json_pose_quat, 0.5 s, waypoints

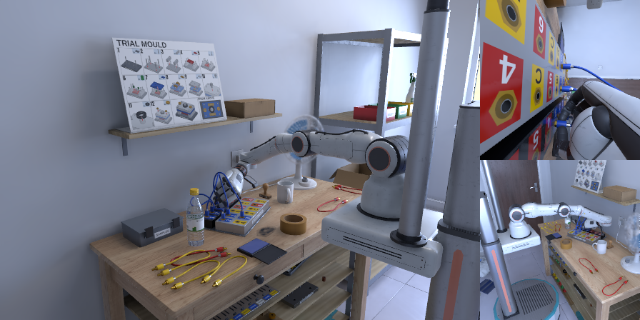R 767 76 49, 41 67 -62, -80 58 11, 0, tips 19 55 152, 25 83 157, 9 64 89, -14 61 80, -31 59 72. Base. Camera -311 1085 641, 65 -71 -25, -74 -67 0
{"arm": {"position": [0.767, 0.076, 0.049], "rotation": [0.365, -0.387, 0.811, 0.241], "gripper": 0.000, "thumb": [0.019, 0.055, 0.152], "index": [0.025, 0.083, 0.157], "middle": [0.009, 0.064, 0.089], "ring": [-0.014, 0.061, 0.080], "little": [-0.031, 0.059, 0.072]}, "base": [0.000, 0.000, 0.000]}

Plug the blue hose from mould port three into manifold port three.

{"arm": {"position": [0.767, 0.076, 0.052], "rotation": [0.365, -0.393, 0.810, 0.239], "gripper": 0.001, "thumb": [0.029, 0.080, 0.137], "index": [0.032, 0.052, 0.137], "ring": [-0.015, 0.060, 0.080], "little": [-0.030, 0.059, 0.072]}, "base": [0.000, 0.000, -0.001]}
